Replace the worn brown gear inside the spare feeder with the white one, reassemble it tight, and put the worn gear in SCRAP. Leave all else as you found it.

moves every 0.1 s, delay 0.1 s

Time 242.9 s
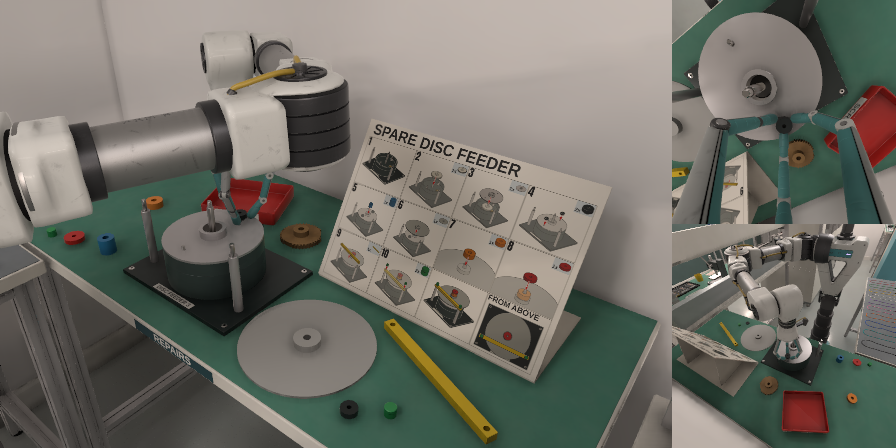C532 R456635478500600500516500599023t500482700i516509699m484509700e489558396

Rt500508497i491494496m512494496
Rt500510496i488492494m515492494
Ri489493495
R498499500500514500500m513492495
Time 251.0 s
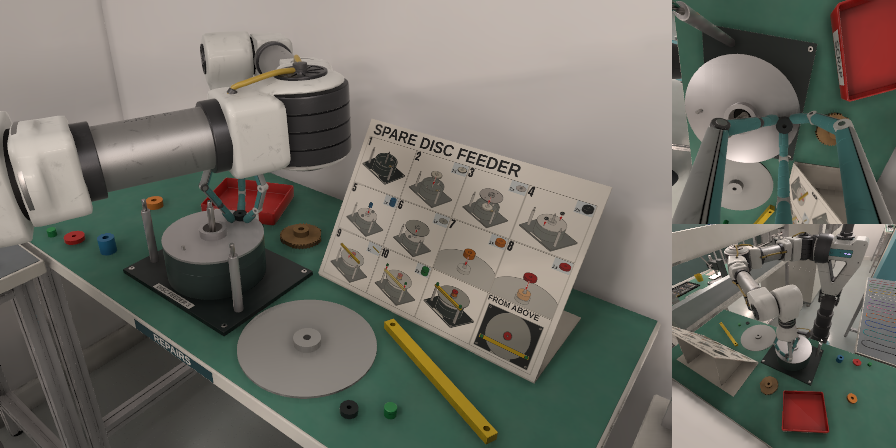C532 R456635478500600500592500540019t500484698i514508699m486507699e489557396

R499499500500573500500t500511497i483492494m516492494
R499499500500573500500
R499499500500572500500
R499499500500572500500
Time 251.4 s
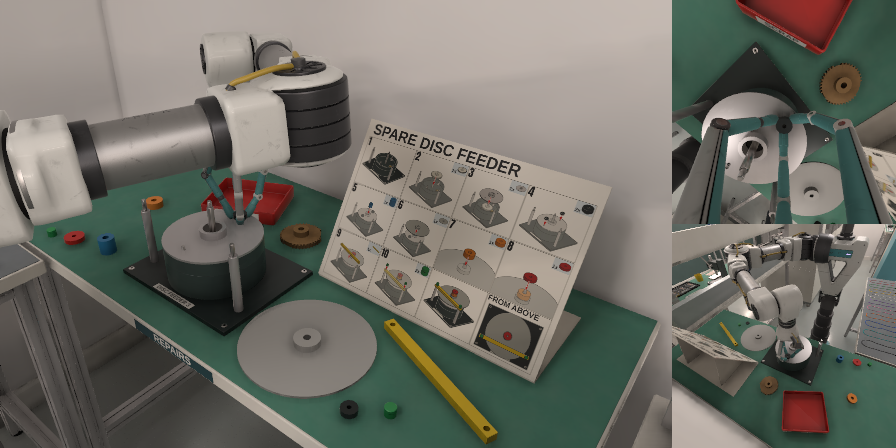C532 R456635478500600500595500468019t500484699i514508699m486507699e489556396

R499499500500573500500e500498500
R499499500500573500500
R499499500500573500500
R499499500500573500500t500513496i481491493m519491493
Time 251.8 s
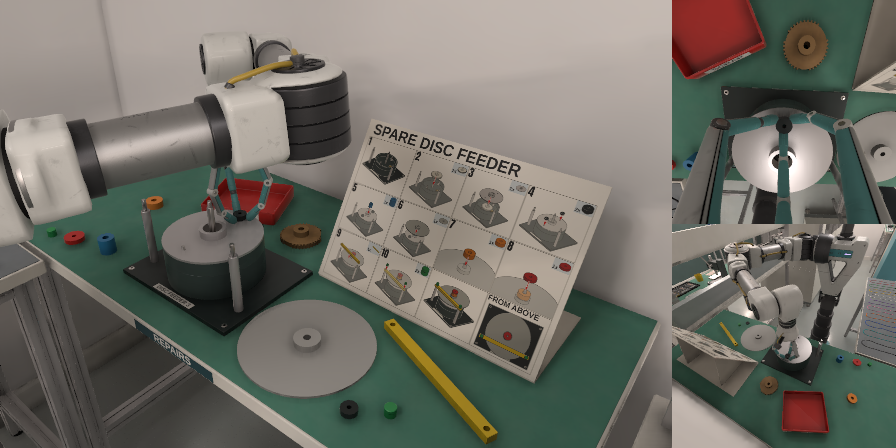C532 R456635478500600501530501405019t500484699i514508699m486507699e489556396

R499499500499573500500t500511496i483493494m516492494e500496499
R499499500499572500500
R499499499500572500500
R499499499500573500500
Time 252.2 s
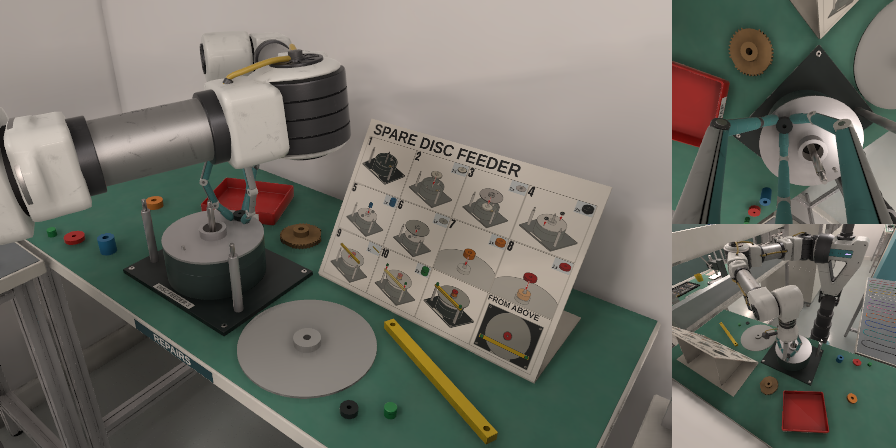C532 R456635479500600500449500414019t500484698i515507699m486508699e489554396

R499499499500573500500
R499499499500573500500
R498499499500573500500t500510497i481498494m514486494e500496499
R498499500500573500500i479501494m512483494
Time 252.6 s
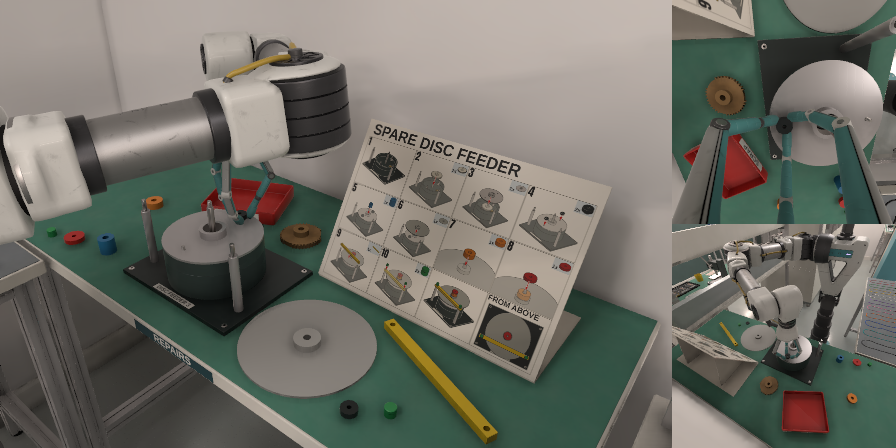C532 R456635478500600500402500480019t500485698i516503698m489512699e489554396

R498499500500573500500t500512497i476502493m512479493
R498499500500573500500t500514496i473502492m514476491
R498499500500566500500t500516495i470504491m514472490
R498499501500554500500i470507491m512470490
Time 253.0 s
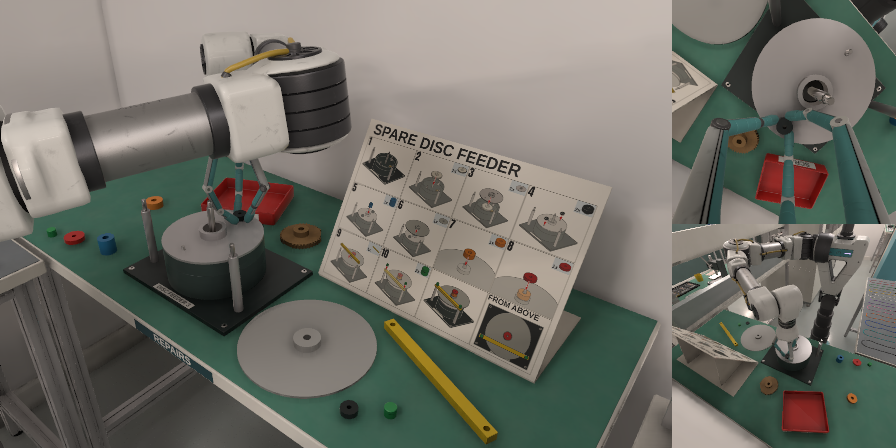C532 R456635478500600500419500559018t500485698i514498698m492515698e489552396

R500498502500537500500i474511492m511467489
R500498503500521500500i477514493m509466490
Rt500514495i482502493m513478492
hold
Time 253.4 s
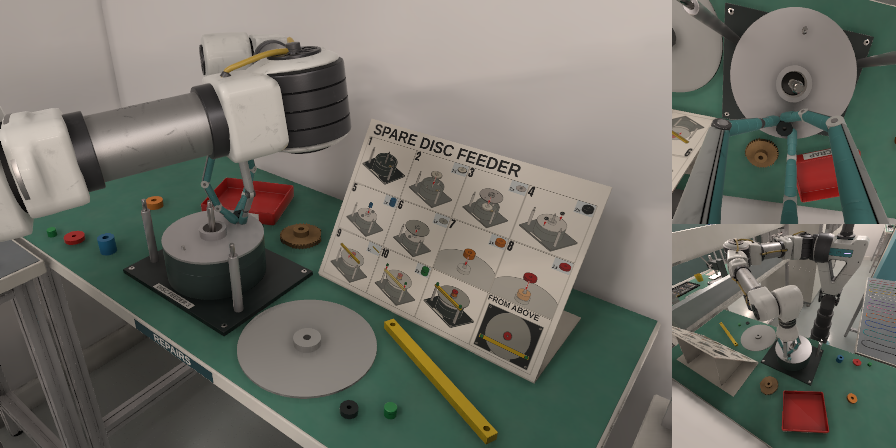C532 R455636478500600500448500585017t500487698i511494696m496518697e488552396

hold
hold
R499497502t500513496i487498495m512485494
R499496502t500507498i493502498m506489496
Rt500497501i504509502m494495501
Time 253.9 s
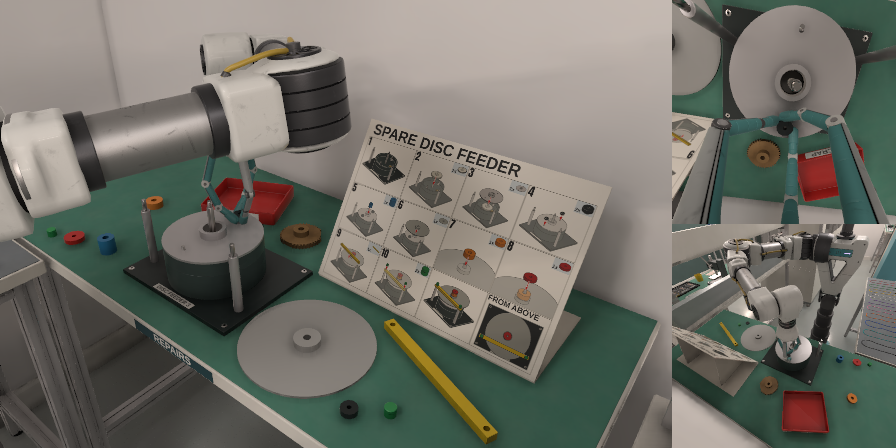C532 R456636478500600499451500587018t500487698i511491695m500518697e488552396

R498493502t500492502i511513504m486499503
R498485501t500491502i511515504m484500503e500492499
R499476500500499500500t500496501i506512503m488498502e501486497
R501467495500494500500t500496500i501511501m489495501
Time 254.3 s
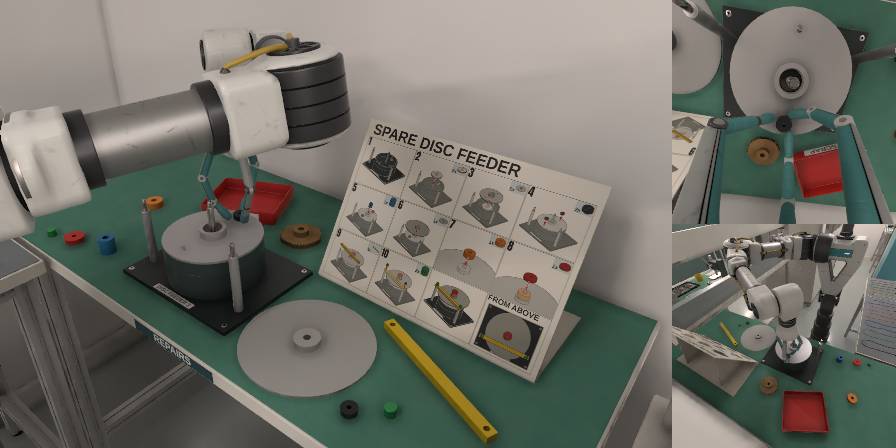C532 R456633478500600500451500587032t500478700i522505699m486517699e488551397

R505463488500488500500i499506500m494495500
R512469474500481500500
R519480460500477500500
R525494448500476500500
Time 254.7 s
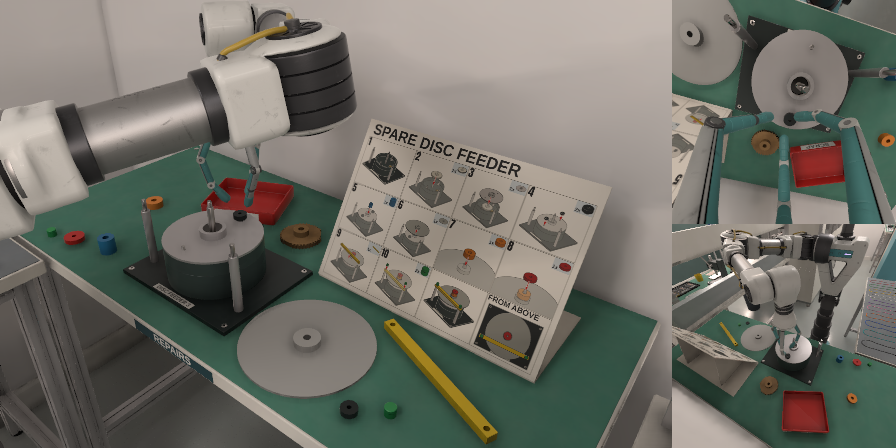C532 R457623475500600500441500581037t500475700i521512700m479512700e489546392

R528504443500475500500
R529510441499475500500
R529512440499475500500
R529514440499475500500
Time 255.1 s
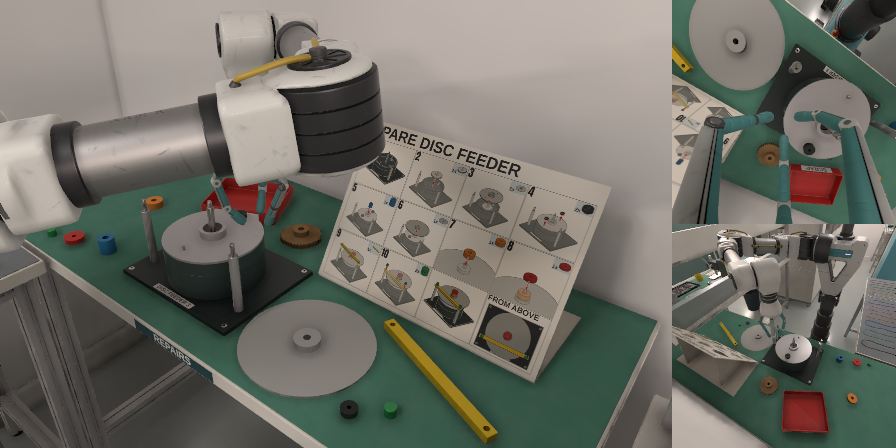C532 R467623457500600501421499561037t500475700i521512700m479512700e495548373

R529516440499475500500
R529518441499475499500e500512433
R528519442499475499500e497511434
R528519442500475499500
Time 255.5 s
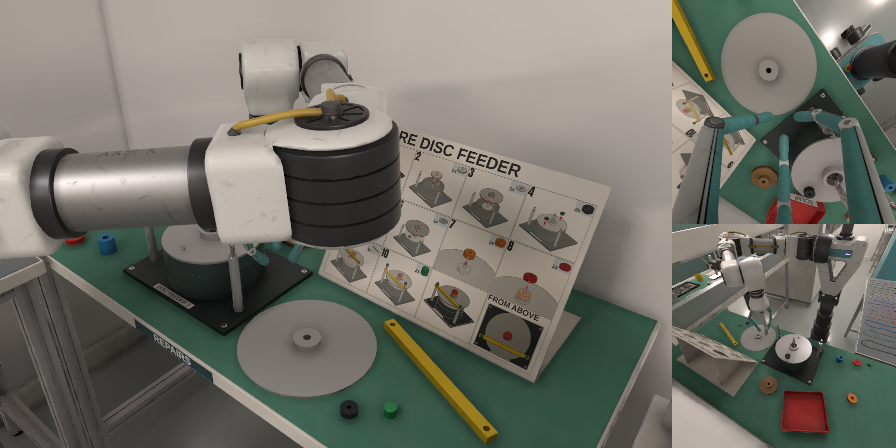C532 R478630434500600500405500532037t500475700i521512700m479512700e497552350

R528520442500475500500
R528521442499475500500
R528521442499474500500
R528520442499474500500
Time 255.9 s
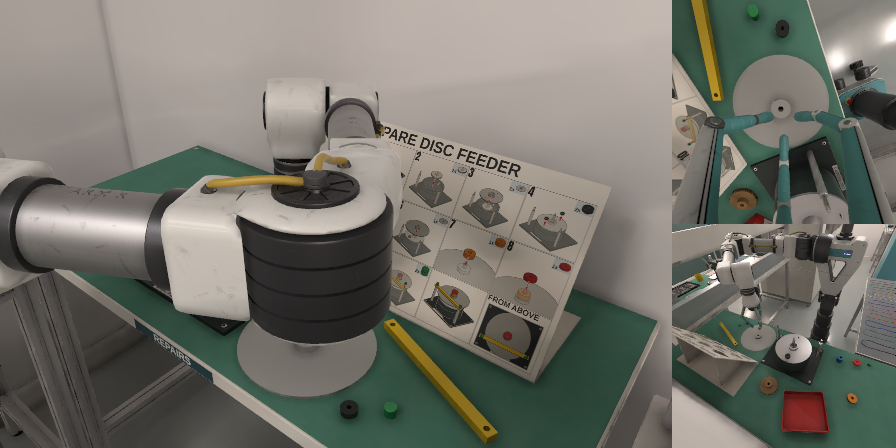C532 R488637415500600500400500504037t500475700i521512700m479512700e494557329

R528520443500475500500
R526519446500475499500
R524518450500475499500
R520514457500474499500
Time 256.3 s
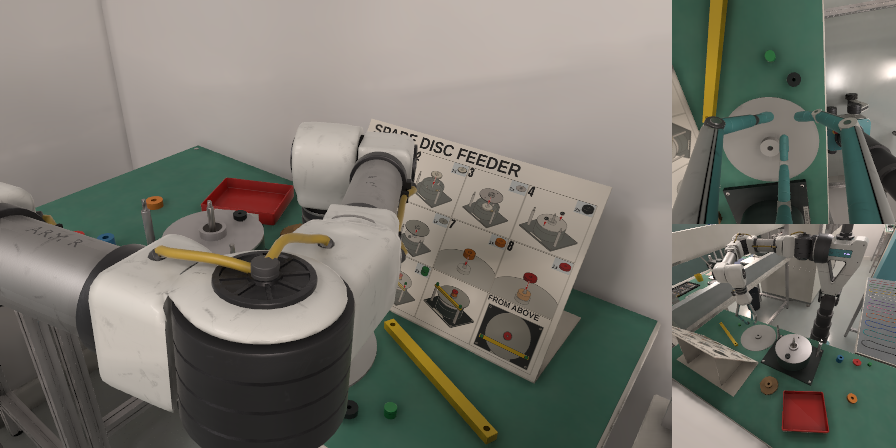C532 R497644396500600500403500475037t500475700i521512700m479512700e486561310

R517511465500475500500
R512508475500475500500
R508505483499476499500
R504503490499483499500
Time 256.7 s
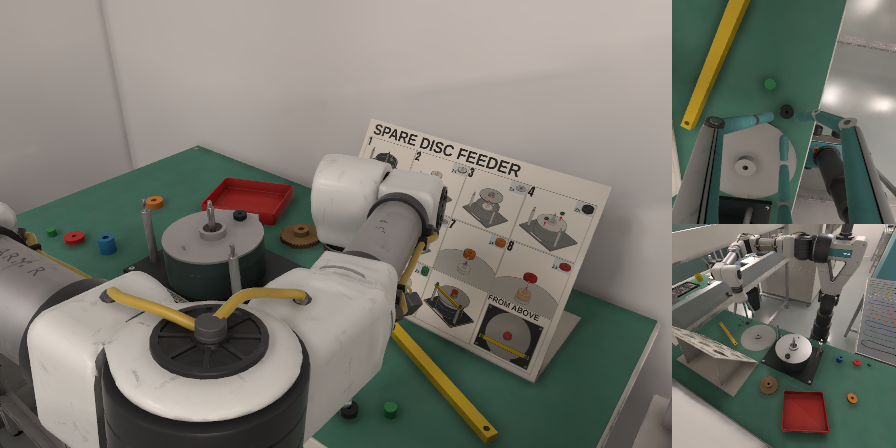C532 R503648385499600501415500448037t500475700i521512700m479512700e480562300

hold
R499499499500497500500
hold
hold
